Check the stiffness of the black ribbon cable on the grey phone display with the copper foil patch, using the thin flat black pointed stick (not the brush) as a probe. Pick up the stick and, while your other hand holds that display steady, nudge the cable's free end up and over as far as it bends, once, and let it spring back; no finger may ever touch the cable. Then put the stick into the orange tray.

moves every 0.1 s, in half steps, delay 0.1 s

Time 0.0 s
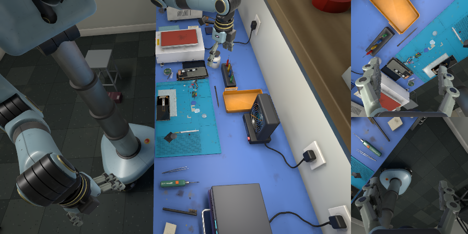C557 R440636274499600500432499427104e385604325 L537643416500600500432500426104e480601469

hold
L494504508500498500500
L486512518500494500492
L472528540500482500500
R498498502 L456544562498468500491
L441556580498456500500
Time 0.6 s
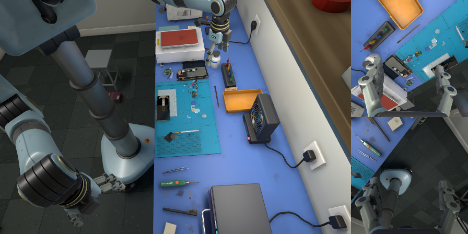C557 R440636273499600500432499427104e385604325 L532649423500600500442500419090e476599479

L433564590498446500500
L429568596498440500500
L429568596498438500500
L433564592498442500500
L437560584498450500500
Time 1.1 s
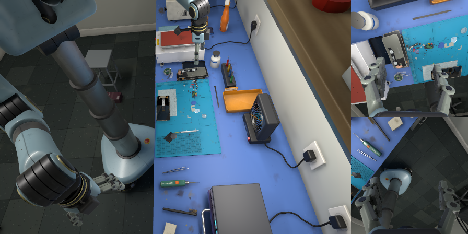C557 R440636274499600500432499427104e385604325 L514666446502600499489500401090e466585506

L452546568498464500500
L466530546500478500500
L482516526500490500500
hold
hold
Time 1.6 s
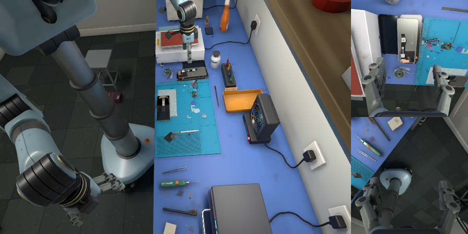C557 R440636274499600500432499427104e385604325 L507674457502600499508499400090e462579513

hold
R500504500 L500504500
R500514500e500516500 L500516500e500518498
R500530500e500534500 L498530500e502532500
R500544500e500546500 L500544500e500546500
R500554500e498546502 L500554500e492556494
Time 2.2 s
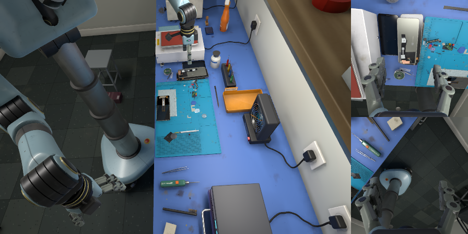C557 R440639274499600500432499427104e385607325 L507677457502600499508499400090e462582513

R498554500e498546502 L500554500e492556494
R498546500e498544500 L498546500e498548498
R500540500e500544500 L498540500e502540502
R500542500e500544500 L500540500e502542500
R500542500e500544500 L500542500e500542500
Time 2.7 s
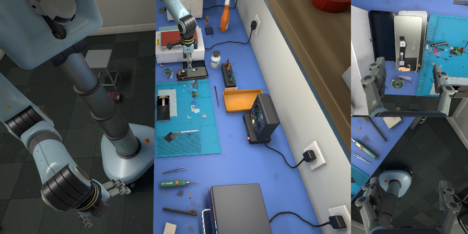C557 R440652274499600500432499427104e385619326 L507690457502600499508499400090e461595512

R500542500e500544500 L500542500e500544500
R500540500e500544500 L498542500e502540500
R500536500e502544498 L500536500e508534504
R500524500e502536498 L500524500e512520506
hold
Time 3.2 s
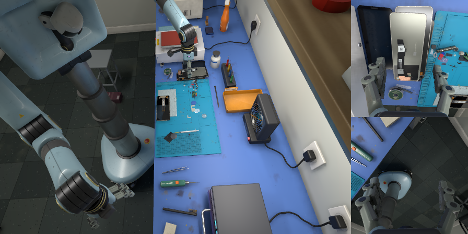C557 R440663274499600500432499427104e385630325 L507701457502600499508499400090e461606512

hold
hold
hold
hold
L500504504500498502495
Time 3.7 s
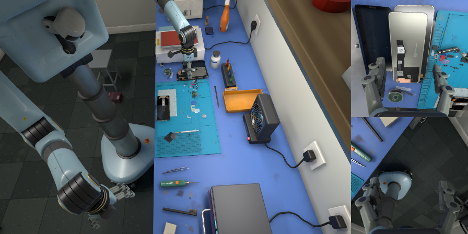C557 R440664274499600500432499427104e386632325 L507702457502600499508499400090e463607513

L502510508500498502491
L502516508498500502500
L502518506498500502500
L502516506
L502510502
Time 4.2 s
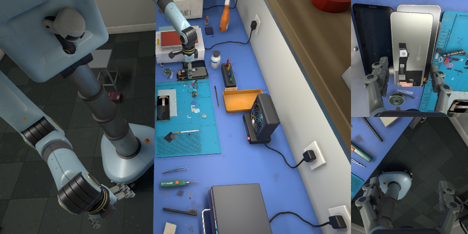C557 R440664274499600500432499427104e386633325 L507705459500600498509498400081e462608512

L500504500500500500500
L500500500
hold
L500500500500500500482
hold
hold
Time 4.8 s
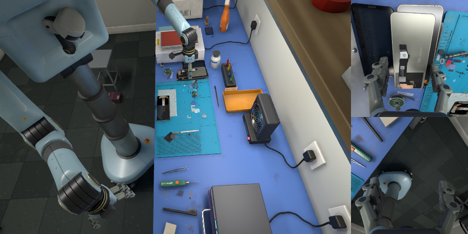C557 R440664274499600500432499427104e386633325 L507706459500600498509498400079e461610511

hold
L500502502500500500493
hold
hold
hold
R508504512504500498493 L498490496500502500500
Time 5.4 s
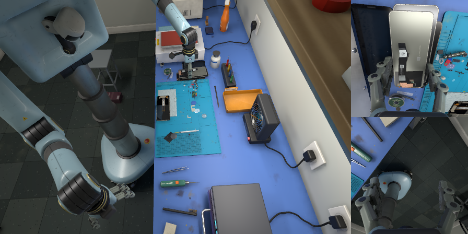C557 R440664274499600500432499427104e386633325 L507706459500600497509497400066e461609512

R518508524508500492474 L496476484500506500500
R534516544518500484500 L494460460498514500500
R546522560528502476460 L490450434496524502500
R556528574538502468471 L487454406492536502500
R561528580544502460468 L485464386490546502500
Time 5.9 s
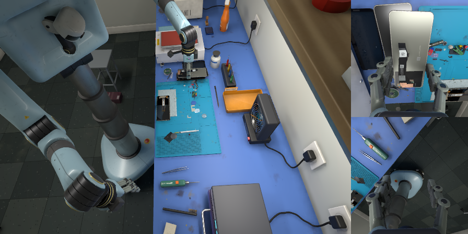C557 R448668284512598515432519429064e385633327 L506698449499600496496496400066e463609511

R565528584550502456500 L481474374490550502500
R565528584550504456490 L479480370490552502500
R563526582550504456500 L477486368490552502500
R563526582550504456500 L477488368490550502500
R563524582550504456500 L477488370490550502500
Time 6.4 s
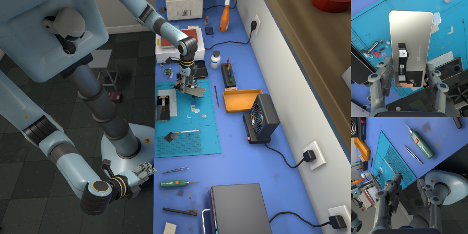C557 R465676305544573551447568449034e381636330 L501692416493599488453487413066e454633488

R561524580550504456500 L475488372490552502500
R558522574544502460500 L475488372490552502500
R552520566536502468500 L475488370490552502500
R540514550522502478500 L477490370490552502500
R526512534512502488500 L477490374490550502500
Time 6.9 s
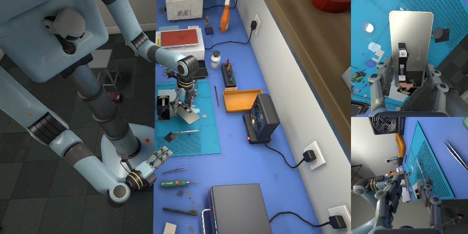C557 R479682325563531571474595481034e386635332 L495690383484598485419478445066e447646449

R512504516 L477488384490546500500
R502502506 L479490398490540500500
L484492424492530500500
L492494452496520500500
L496496480
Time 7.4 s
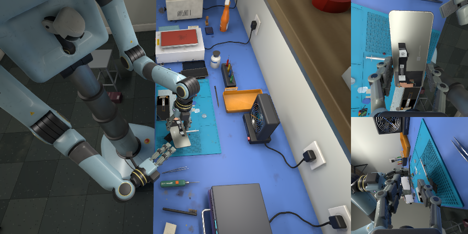C557 R482683328564527572477596484034e389633332 L490688357477596485406475478066e445642421

L498498496498502500500
L500500502
hold
R502500500500500500497
R506502504
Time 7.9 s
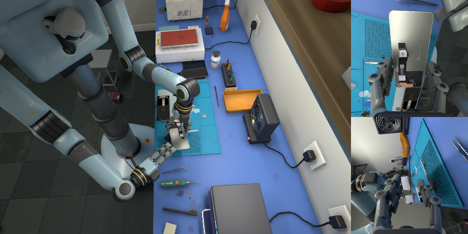C557 R482683328564527572477596484034e389633332 L490688355477596485405474481066e445641418

R512504512500500500492
R520508520
R526512526500500500494
R528512530
R526510528
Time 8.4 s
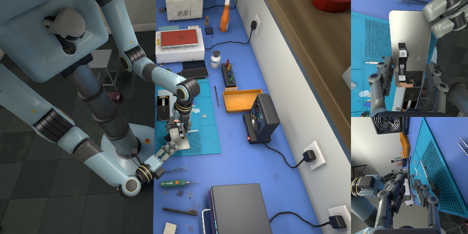C557 R486685332564527572477596485020e393631332 L490688355477596485405475480066e445641418

R520508522500500500500
R512504512
R504502506
R502500502500500500497
hold
